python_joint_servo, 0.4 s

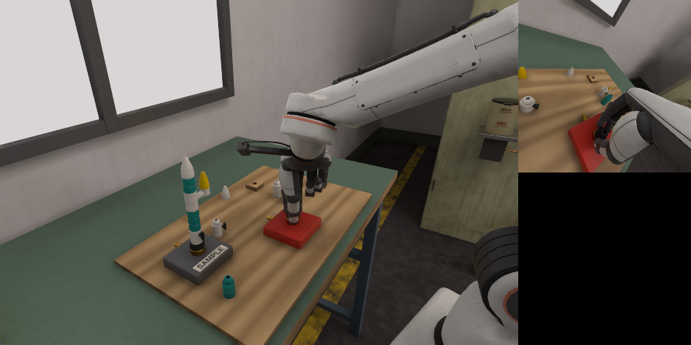R joints -26 -15 131 -61 68 73, 468 70 889, -1 -1 -100, 72 -69 0, 22, tips 21 44 176, 34 88 178, 9 87 178, -14 57 94, -30 55 84. Torso joints 354. Camera 34 520 1290, 70 -57 -43, -64 -77 -2
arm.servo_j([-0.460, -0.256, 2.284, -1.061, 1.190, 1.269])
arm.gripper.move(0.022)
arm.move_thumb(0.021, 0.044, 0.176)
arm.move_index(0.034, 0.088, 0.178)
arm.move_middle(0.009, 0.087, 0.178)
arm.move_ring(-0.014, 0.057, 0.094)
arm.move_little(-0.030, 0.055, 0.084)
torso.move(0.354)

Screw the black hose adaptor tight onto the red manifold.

arm.servo_j([-0.497, -0.121, 2.160, -1.114, 1.464, 1.473])
arm.gripper.move(0.005)
arm.move_thumb(0.022, 0.054, 0.174)
arm.move_index(0.033, 0.082, 0.176)
arm.move_middle(0.008, 0.081, 0.175)
arm.move_ring(-0.014, 0.057, 0.087)
arm.move_little(-0.029, 0.057, 0.078)
